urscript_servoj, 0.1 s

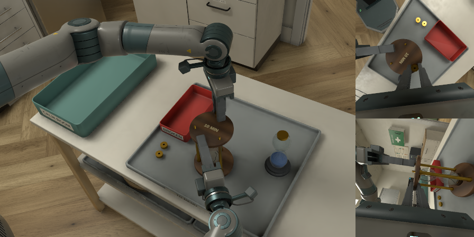R joints 16 1 -28 85 -91 41 12, 611 166 183, 36 93 0, 0 0 -100, 10. L joints 73 30 -76 78 -106 92 27, 703 205 206, 0 0 -100, 32 95 0, 23. Torso joints 859. Base. Camera 309 -376 1015, 27 60 -76, 84 -52 -11
servoj([0.2720, 0.0143, -0.4880, 1.4820, -1.5902, 0.7202, 0.2134]) # right
rq_move(234) # right
servoj([1.2700, 0.5225, -1.3303, 1.3668, -1.8478, 1.5993, 0.4777]) # left
rq_move(209) # left
set_torso([0.859])
set_base([0.000, 0.000, 0.0000])

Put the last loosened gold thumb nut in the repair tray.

servoj([0.2716, 0.0148, -0.4885, 1.4810, -1.5920, 0.7198, 0.2170]) # right
rq_move(255) # right
servoj([1.2410, 0.5149, -1.2719, 1.3654, -1.8810, 1.6360, 1.1381]) # left
rq_move(223) # left
set_base([0.000, 0.000, 0.0001])
